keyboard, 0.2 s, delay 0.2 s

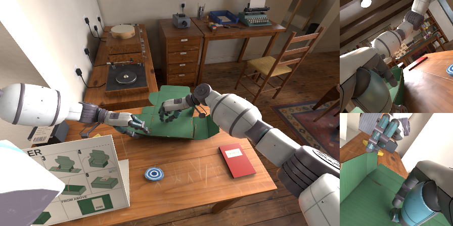R -23 632 516, -34 94 2, -94 -35 7, 0, tips 22 47 152, 24 72 155, 8 54 93. L -137 593 399, 61 79 -4, -79 61 5, 28, tips 21 -24 154, 22 -92 155, 8 -55 93. Base. Head 29 48. Camera 1439, 0 75 66, 100 0 0

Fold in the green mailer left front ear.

R> z28 L> d13 r4 w17 j1
